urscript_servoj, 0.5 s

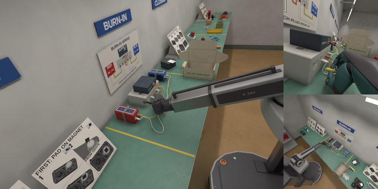R joints 3 68 186 -70 -68 138, 737 -219 39, 43 -42 -80, -26 -91 34, 0, tips 17 37 104, 19 57 104, 7 33 70, -8 29 64, -18 31 56. Torso joints 702. Base. Camera 494 674 785, 29 -76 -58, -96 -25 -15
servoj([0.0548, 1.1896, 0.186, -1.2229, -1.1799, 2.4041])
rq_move(255)
set_thumb([0.017, 0.037, 0.104])
set_index([0.019, 0.057, 0.104])
set_middle([0.007, 0.033, 0.070])
set_ring([-0.008, 0.029, 0.064])
set_little([-0.018, 0.031, 0.056])
set_torso([0.702])
set_base([0.000, 0.000, 0.0000])

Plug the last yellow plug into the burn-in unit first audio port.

servoj([0.0506, 1.2097, 0.226, -1.1685, -1.2925, 2.3970])
set_thumb([0.018, 0.046, 0.100])
set_index([0.021, 0.049, 0.099])
set_middle([0.007, 0.033, 0.069])
set_ring([-0.009, 0.029, 0.062])
set_little([-0.017, 0.031, 0.057])
set_base([0.000, 0.000, 0.0001])
